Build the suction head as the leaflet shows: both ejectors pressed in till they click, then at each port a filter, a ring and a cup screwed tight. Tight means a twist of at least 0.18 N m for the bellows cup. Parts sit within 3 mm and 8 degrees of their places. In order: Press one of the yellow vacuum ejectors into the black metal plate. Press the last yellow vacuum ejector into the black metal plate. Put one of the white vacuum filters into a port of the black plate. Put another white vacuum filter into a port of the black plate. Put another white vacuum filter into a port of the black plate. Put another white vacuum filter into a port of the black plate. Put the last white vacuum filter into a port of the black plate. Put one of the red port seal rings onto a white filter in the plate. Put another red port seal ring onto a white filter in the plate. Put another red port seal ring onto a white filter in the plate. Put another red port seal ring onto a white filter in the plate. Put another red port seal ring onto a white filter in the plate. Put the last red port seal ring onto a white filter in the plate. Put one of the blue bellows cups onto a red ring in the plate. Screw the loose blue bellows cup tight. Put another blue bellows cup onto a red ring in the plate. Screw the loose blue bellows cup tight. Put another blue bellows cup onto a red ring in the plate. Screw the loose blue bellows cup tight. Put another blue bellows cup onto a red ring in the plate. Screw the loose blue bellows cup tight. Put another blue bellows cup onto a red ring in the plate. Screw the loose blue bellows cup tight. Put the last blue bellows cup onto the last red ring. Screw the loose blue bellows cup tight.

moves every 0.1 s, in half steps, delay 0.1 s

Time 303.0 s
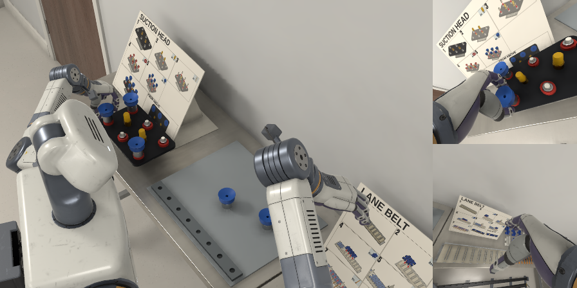C545 R543733433500600500596500529096t515488623i521606624m504606625r487607622l472604602e528728355 L396837627500600500446500416047t515484624i524422625m506421625r490460560l478460554e367798528

L502500502500390500500t500502500r500500502l500500502
L502500502500384500500t500501500l501501502
L500500502500384502500l501501503
L500500502500384502500r500500502l501501503
L500498502500382502500r500500502l500500502
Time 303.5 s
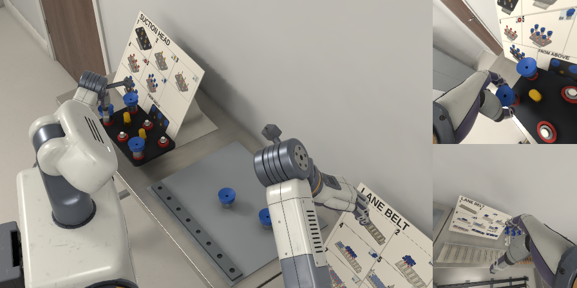C545 R543733433500600500596500529096t515488623i521606624m504606625r487607622l472604602e528728355 L396837627501600500531499405049t515485624i524421625m506421625r490460561l479461556e378807527

L502498502500382502500r500500502l500500502
L502498502498382504500r500500502
L500500502498382502500t500498500i500502500m500502500r500500503l500500502e592456577
L500498500498416502500t500495500i500505500m500505500
hold
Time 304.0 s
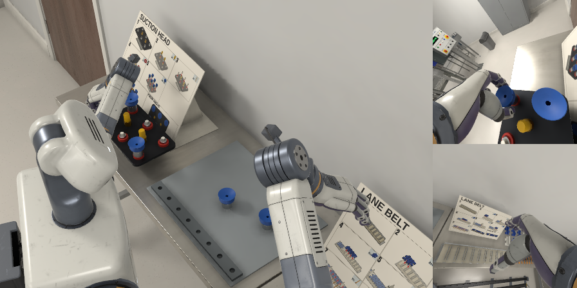C545 R543733433500600500596500529096t515488623i521606624m504606625r487607622l472604602e528728355 L397837628501600501599499487048t515484624i524422625m506422625r490460565l479461559e404803544

Lt500495500i500505500m500505500
Lt500499500i499501500m500501500
Lt501491499i499504499m500503499r500500498l500500499
Lt501482497i499508499m500507498r500500497l501500497
Lt501478495i499511498m500509497
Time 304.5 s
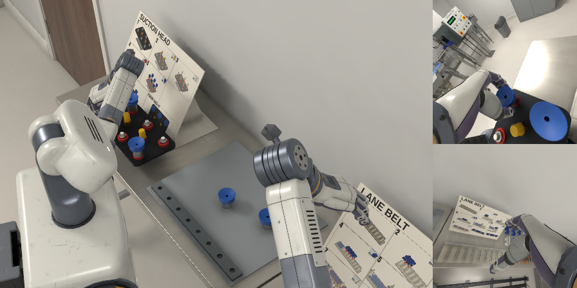C545 R543733433500600500596500529096t515488623i521606624m504606625r487607622l472604602e528728355 L397837628500600500600500494041t515481624i524425625m506425625r490460565l478461559e405802545

L500500500500512500500m500509497r500500497l501499497
L498500500500554500500t501478495i498513498m500511497r500500497l501500497
L498500500500594500500
L498500498500614500500r500500497l500500498
L500500498500618500500r500500497l500500498e403518435
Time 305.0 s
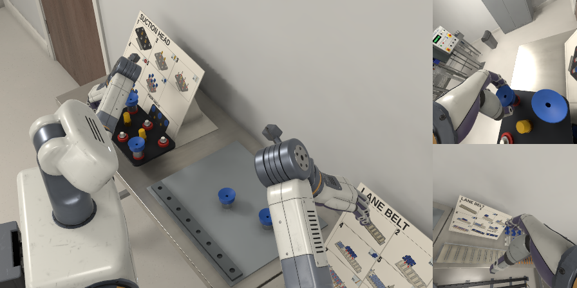C545 R543733433500600500596500529096t515488623i521606624m504606625r487607622l472604602e528728355 L397837628500600500592500462039t515480624i524426626m506426625r491460561l480461555e398806539

L500500500500618500500
L500500500500618498500t501479495r500499498l500499498
L500500498500618498500
L500500498500616498500
L500500500500612498500t501480495i499512497r499499499l500499499
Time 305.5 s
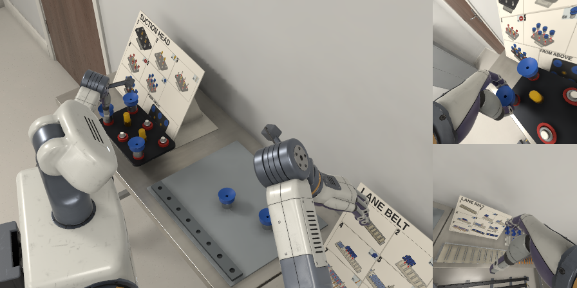C545 R543733433500600500596500529096t515488623i521606624m504606625r487607622l472604602e528728355 L396837628499600499504499400039t515480624i524425626m506426625r491459558l479460552e372804526

L500500498500608498500
L500500498500608498500
L500500500500602498500t501484496i499509498m500508498r500499499l500499499
L502500500500570498500t501494499i499504499m500503499l500500499
L502498498500524498500t500501500i500499500m500499500r500500501l500501500
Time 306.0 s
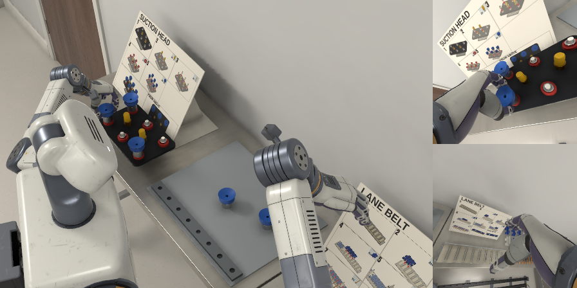C545 R543733433500600500596500529096t515488623i521606624m504606625r487607622l472604602e528728355 L396837628499600500427499432039t514480624i525426625m506426625r490459557l478459551e366793533

L500498498500468498500t500502500i500496500m500497500r500501501l500501501
L500500498500424500500t501504500i500495500m500495500
L500500498500400500500i500496500
L502500500500394500500e514544461
L502500502502392500500t500502500m500500501r500500502l501501502
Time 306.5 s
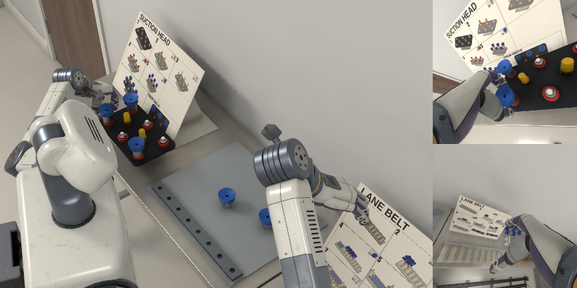C545 R543733432500600500596500529096t515488623i521606624m504606625r487607622l472604602e528728355 L396837627500600499451499413048t515484624i525421625m506421625r490459557l478459552e365796529

L502500502500388500500t500501500i499500500m500501500r500500504l501502503
L502500502500384500500r500501503l501501505
L500500502500382502500r500500502
L500498502500384502500r500500502l500500502
L500498502498384502500r500500502l500500502
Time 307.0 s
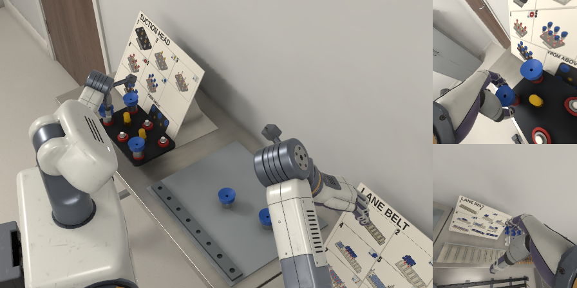C545 R543733433500600500596500529096t515488623i521606624m504606625r487607622l472604602e528728355 L396837627501600500547500412050t515486624i524420625m506421625r490460561l479461556e380807529

L502500500498382502500r500500502e596480569
L500500500498382502500r500500502
L500498500498408502500t500495500i500505500m500505500r500500503l500500502
L500498500498452502500
L500500498498512500500t500495500i500505500m500505500
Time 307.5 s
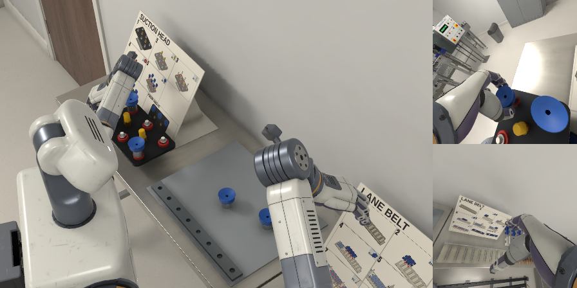C545 R543733433500600500596500529096t515488623i521606624m504606625r487607622l472604602e528728355 L397837628500600501600500493046t515484624i524423625m506424625r490460565l478461559e404802545

L498500498498568500500t500499500i500505500m500499500
L498500498498602500500t500496500i500502500m500502500e413534438
L500500498500616500500t501488498i499505499m500506498r500500498l501499498
L500500500500616500500t501479495i499509498m500510497r500500497
L500500500500616498500t501479495i499511498m500510497l501499497e407494447
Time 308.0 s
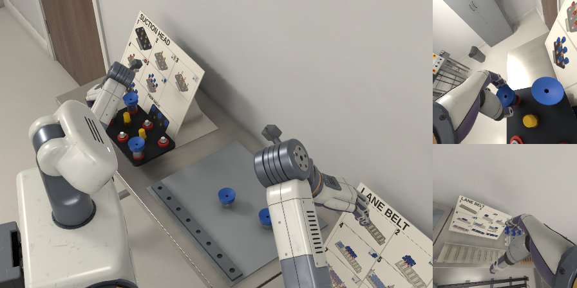C545 R543733432500600500596500529096t515488623i521606624m504606625r487607622l472604602e528728355 L396837627500600500579500438041t515481625i524424625m506425625r490460565l478461560e389807535

L502500500500618498500t501479495i499513498m500511497r500500497l501500497
L502500500500616498500r500500497
L502500500500616498500l500500498
L502500500500612498500r500500497l500500498
L502500498500606498500
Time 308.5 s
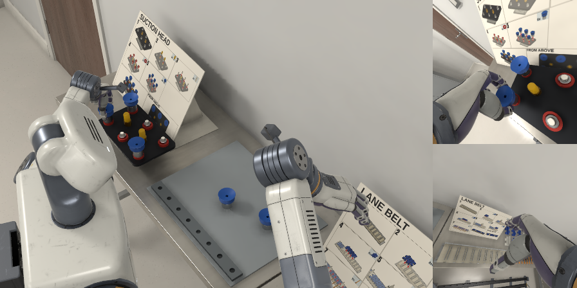C545 R542733433500600500596500529096t515488623i521606624m504606625r487607622l472604602e528728355 L396837628499600499487499401039t514480624i523425625m506426625r490460561l479460555e369801526

L502500498500604498500r500499497l500500498
L502500500500596496500t502486497i499509498m500508498r500500499
L502498498500560496500t501496500i500502500m500502500r500500501l500500501
L502498498500512498500t500501500i500498500m500499500
L502500498500458500500t500503500i500496500m500496500e503530472
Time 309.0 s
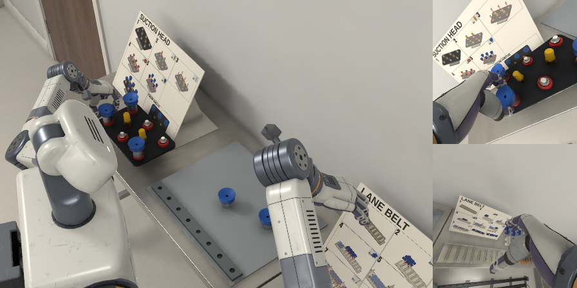C545 R543733433500600500596500529096t515488623i521606624m504606625r487607622l472604602e528728355 L396837628500600500419500441041t513481624i523425625m506426625r491460559l479460554e366791535

L500500498498418500500t501503500i500495500m500496500e508552452
L500500498500398500500i500497500m500497500
L502500500500392500500i500499500e524550465
L502500502500390500500
L502500504500386500500
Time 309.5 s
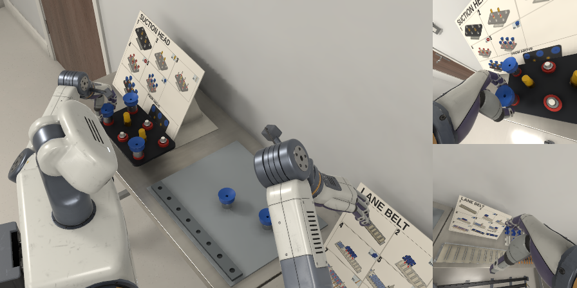C545 R543733432500600500596500529096t515488623i521606624m504606625r487607622l472604602e528728355 L397837627501600499481499402049t514484624i523421625m506421625r491460560l479460555e371803526

L500500502500384502500t500501500
L500498502500382502500r500500502l500500502
L500498502500382502500t501501500r500501503l501501503
L502498502500382502500
L502500502500380502500r500500502l500501502
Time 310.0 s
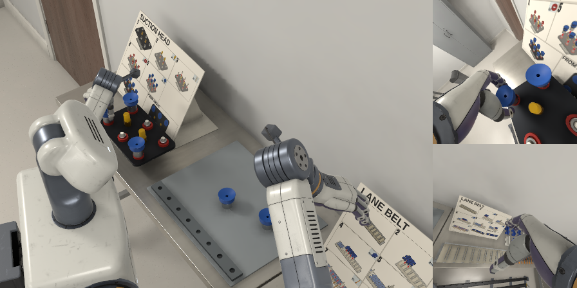C545 R543733432500600500596500529096t515488623i521606624m504606625r487607622l472604602e528728355 L396837627501600500566499425049t514485624i523421625m506421625r491460561l479460556e387809531

L500498502498382502500t500497500i500502500m500502500r499499504l500500502e592458575
L500498500498414502500t500495500i500505500m500505500l500500502
hold
L498498498498492502500t500495500i500505500m500505500
Lt500499500i500501500m500501500
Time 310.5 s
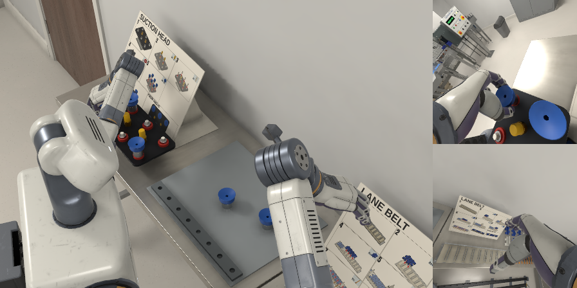C545 R543734433500600500596500529096t515488623i521606624m504606625r487607622l472604602e528728355 L397837628501600501600500495043t515482624i524424625m506424625r490460566l479461559e405803545

Lt501490499i500504500m500504499r500500498l500500499
Lt501482496i499507498m500507497r500500497l501500497
L500500500t501477495i499510498m500509497
L500500500500514500500t501479495m500509497r500500497
L498500500500554500500t501478495i499512498m500511497r500500497l501500497
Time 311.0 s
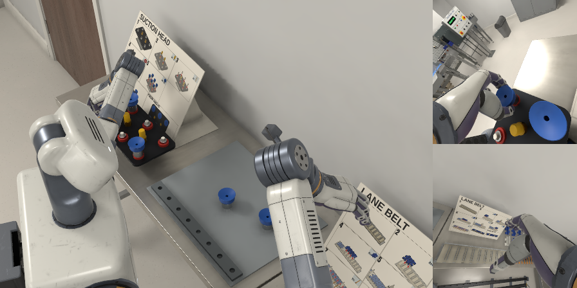C545 R543733433500600500596500529096t515488623i521606624m504606625r487607622l472604602e528728355 L397837628500600500600500495040t515480624i524425625m506425625r490460564l479461557e406802545

L498500500500594500500
L498500498502614500500r500500497e406532431
L500500500502618498500r500499497l500500498
L500500500500618498500
L500500500500616500500
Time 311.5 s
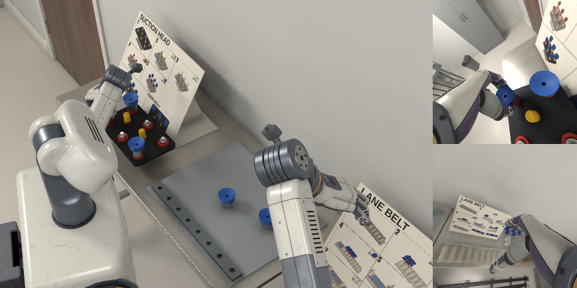C545 R543733433500600500596500529096t515488623i521606624m504606625r487607622l472604602e528728355 L397837628500600500568500427040t515480624i524426625m506425625r490460560l479461554e388809532

L500500500502616500500r500499498l500499499e412470468
L500500500502614498500
L500500500500610498500
L502500500500608498500t503478495r500499498l500499499
L502500500500606498500e484454539
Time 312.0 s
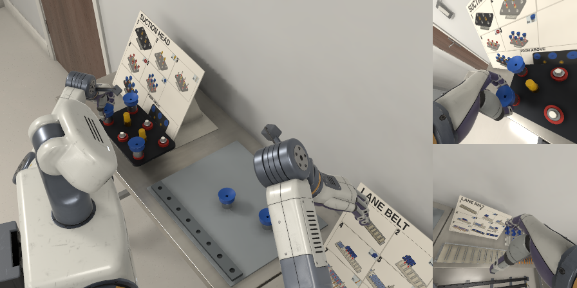C545 R542733433500600500596500529096t515488623i521606624m504606625r487607622l472604602e528728355 L396837628499600500465499406039t514480624i524426625m506425625r490458557l479460552e366798528

L502500498500602498500t502481496i499510498m500509498r500499499
L502498498500570498500t501492499i499504500m500504500
Lt500501500i500499500m500499500r500501501l500501501
L502500498500472500500t500503500i500497500m500497500
L500500498500428500500t500504500i500495500m500496500
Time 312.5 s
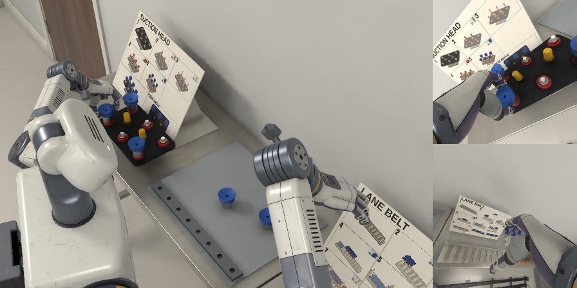C545 R543733433500600500596500529096t515488623i521606624m504606625r487607622l472604602e528728355 L396837628500600500419500441041t514481625i524425626m506425625r490458556l478459551e367792535

L500500498500404500500i500496500
L500498500500398500500t501503500i500498500m500498500e510542461
L502500502502394500500m501500500r500501502l500500503
L502502502502390500500
L502500502500386502500r500501506l501500503
